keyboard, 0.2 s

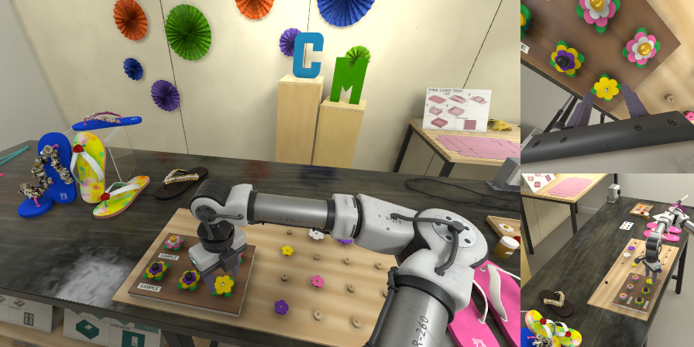R -85 484 327, 0 100 0, 75 0 66, 53. Base. Camera 554, 0 53 85, 100 0 0

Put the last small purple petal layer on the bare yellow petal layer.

> d37 r12 s11 e2 x9
